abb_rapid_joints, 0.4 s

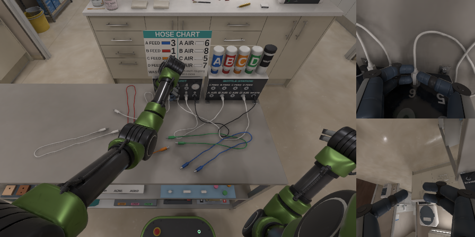R joints 45 3 134 -26 -83 -106, 412 -584 1009, 61 -32 -72, 41 91 -6, 27, tips 0 -23 130, 12 21 131, -12 21 130. L joints -19 46 56 -32 -102 -80, 716 46 883, 11 -18 -98, 8 98 -17, 4, tips 0 10 127, 12 -11 130, -12 -12 131. Torso joints 570. Base. Head 0 54. Camera 104 -1 1566, 58 0 -81, 0 -100 0
T_ROB_R: MoveAbsJ [45.4,3.2,134.3,-26.0,-83.1,-106.1], vmax, fine, tool0;
T_ROB_R: g_MoveTo 26.5;
T_ROB_R: Set_thumb [0.0,-22.6,129.8];
T_ROB_R: Set_index [11.5,21.1,130.7];
T_ROB_R: Set_middle [-11.5,21.0,130.4];
T_ROB_L: MoveAbsJ [-18.6,46.1,56.0,-31.6,-102.0,-79.9], vmax, fine, tool0;
T_ROB_L: g_MoveTo 4.3;
T_ROB_L: Set_thumb [0.0,10.0,126.6];
T_ROB_L: Set_index [11.5,-10.7,130.1];
T_ROB_L: Set_middle [-11.5,-12.1,130.6];
Set_torso [569.9];
Set_base [0.0,0.0,0.0];
Set_head [-0.1,54.5];

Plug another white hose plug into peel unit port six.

T_ROB_R: MoveAbsJ [45.7,3.0,134.7,-25.8,-83.2,-106.3], vmax, fine, tool0;
T_ROB_R: g_MoveTo 26.7;
T_ROB_R: Set_thumb [0.0,-22.5,129.8];
T_ROB_R: Set_index [11.5,21.9,131.1];
T_ROB_R: Set_middle [-11.5,21.8,130.8];
T_ROB_L: MoveAbsJ [-18.7,45.2,57.9,-31.7,-102.9,-80.3], vmax, fine, tool0;
T_ROB_L: g_MoveTo 0.0;
T_ROB_L: Set_thumb [0.0,-6.8,114.5];
T_ROB_L: Set_index [11.5,4.5,121.2];
T_ROB_L: Set_middle [-11.5,3.2,121.7];
Set_base [0.3,0.0,0.0];
Set_head [0.1,54.5];
